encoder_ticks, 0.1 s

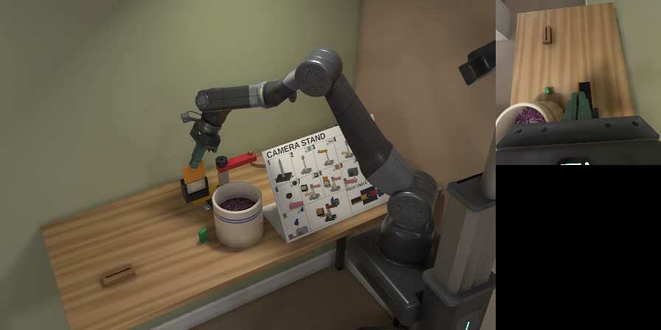R joints -42 46 60 27 58 -63, 535 473 210, -4 49 -87, 100 7 -1, 3. Torso joints 515. Base. Camera -786 801 1191, 75 -29 -60, -39 -92 -5
1567,2572,2727,2361,2709,1331,3,515,0,0,2048

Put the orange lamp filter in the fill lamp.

1567,2575,2732,2363,2701,1327,0,515,0,0,2048
